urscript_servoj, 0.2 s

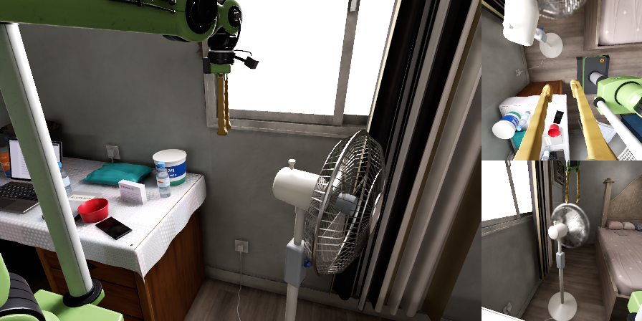R joints -64 -2 93 -1 90 56, 290 488 1261, -1 -1 -100, 14 -99 1, 40. Torso joints 219. Camera 528 -174 1475, -26 88 -41, 96 28 -1
servoj([-1.1186, -0.0323, 1.6255, -0.0120, 1.5719, 0.9743])
rq_move(150)
set_torso([0.219])

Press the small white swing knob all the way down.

servoj([-1.0910, 0.0534, 1.6576, -0.0114, 1.5596, 0.8855])
rq_move(255)
